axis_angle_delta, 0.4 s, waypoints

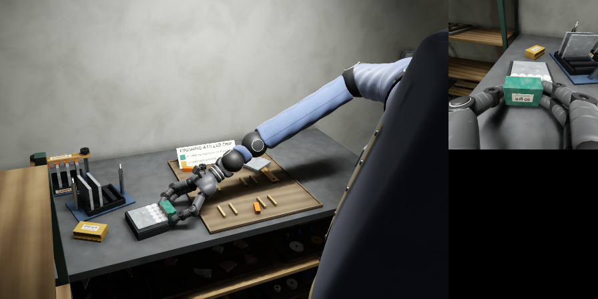R 709 -200 895, 42 77 -48, 87 -49 0, 61, tips 0 -43 175, 15 40 177, -15 41 177. Camera 97 611 1654, 41 -78 -46, -87 -49 5

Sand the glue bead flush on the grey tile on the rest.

position: -0.6 0.5 0.0; rotation: 0.67 -0.74 -0.06 0.1; gripper: 4.7; thumb: 0.0 2.1 -0.5; index: 0.0 -1.6 -0.3; middle: 0.0 -1.6 -0.3
